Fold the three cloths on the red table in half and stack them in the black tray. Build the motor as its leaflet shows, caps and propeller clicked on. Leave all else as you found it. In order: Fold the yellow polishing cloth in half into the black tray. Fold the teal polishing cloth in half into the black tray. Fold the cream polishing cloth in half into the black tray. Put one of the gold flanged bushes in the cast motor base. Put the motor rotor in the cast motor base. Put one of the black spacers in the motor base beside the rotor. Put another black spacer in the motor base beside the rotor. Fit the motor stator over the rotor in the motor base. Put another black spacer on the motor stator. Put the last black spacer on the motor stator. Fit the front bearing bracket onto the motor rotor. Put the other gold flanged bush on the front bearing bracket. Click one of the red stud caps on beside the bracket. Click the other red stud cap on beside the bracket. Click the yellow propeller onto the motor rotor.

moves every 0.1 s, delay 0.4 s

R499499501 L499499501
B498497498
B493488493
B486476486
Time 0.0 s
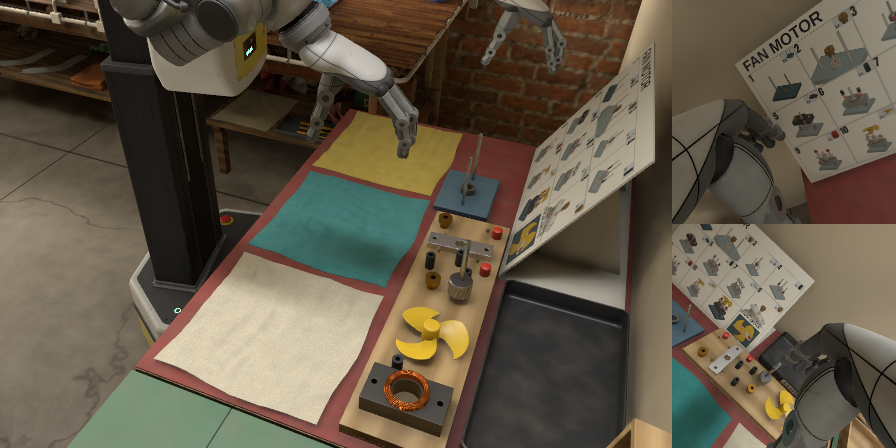C539 R504605422500600500598500482104t509490633i525612635m507613635r489613631e397531443 L583620516500600500402500518104t509510633i525388635m507387635r489387631e550584609

B478465479
B472456473
B468449469
B466446467
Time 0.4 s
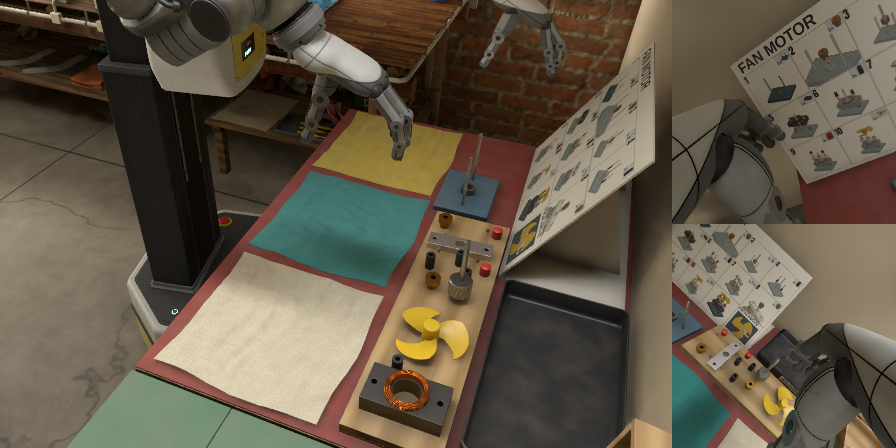C539 R501604419499600500598501480104t509490633i525612635m507613635r489613631e395531442 L581620512499600500402499520104t509510633i525388635m507387635r489387631e549584607

B466446466
B467448468
B471453471
B476461476
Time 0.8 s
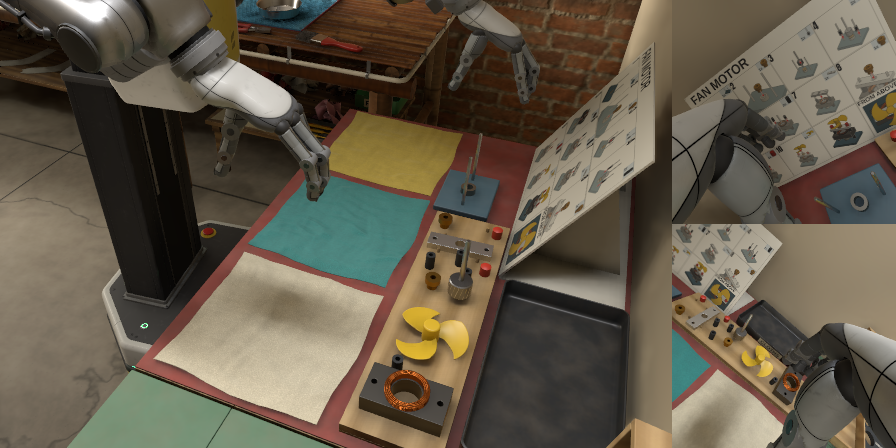C539 R472605396500600500596500473104t509490633i525612635m507613635r489613631e372532429 L560620483500600500404500527104t509510633i525388635m507387635r489387631e538584583

B482471481
B489482489
hold
hold
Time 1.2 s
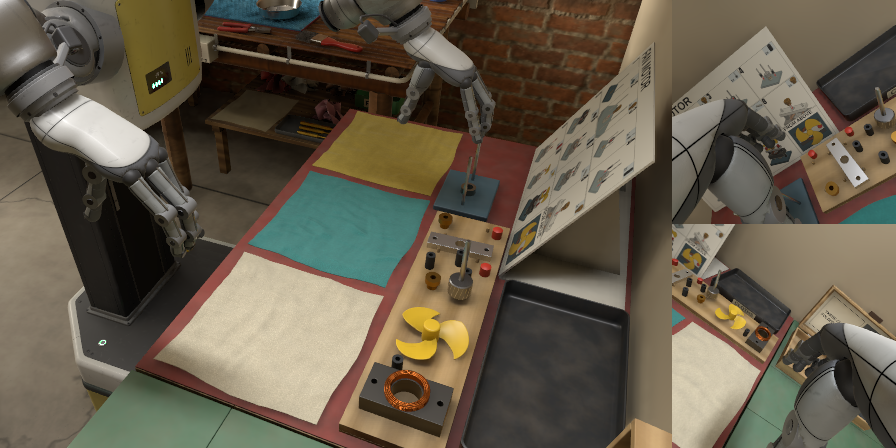C539 R444605376500600501594500465104t509490633i525612635m507613635r489613631e343531416 L537620456500600501406500535104t509510633i525388635m507387635r489387631e521584554

hold
hold
hold
hold
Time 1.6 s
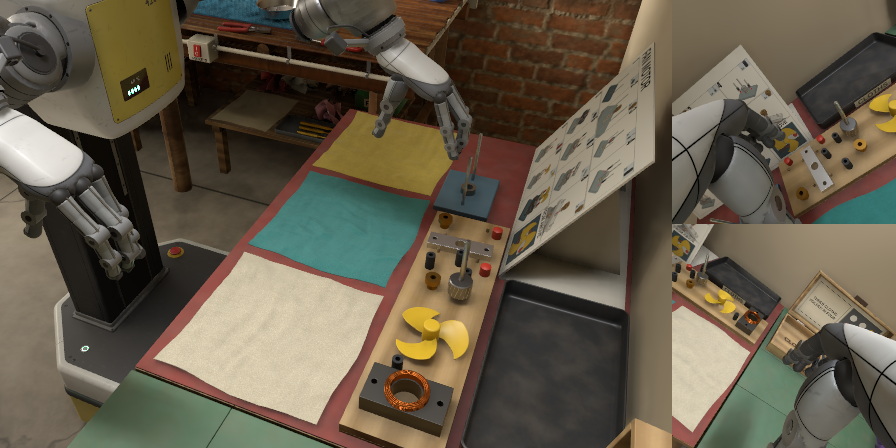C539 R430605369500600500592500462104t509490633i525612635m507613635r489613631e331531411 L527620444500600500408500538104t509510633i525388635m507387635r489387631e514584543

hold
hold
hold
hold
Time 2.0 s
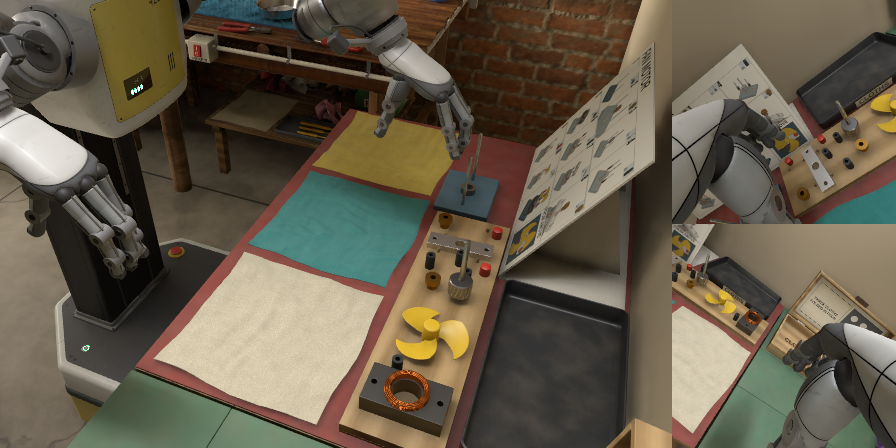C539 R431605369500600500592500462104t509490633i525612635m507613635r489613631e331531412 L527620444500600500408500538104t509510633i525388635m507387635r489387631e514584543

L499500505
L500501510t500498500i500502500m500502500r500502500
L501503516t500495501i500503501m500501500
L502505522t500484503i500509502m500506500r500504500
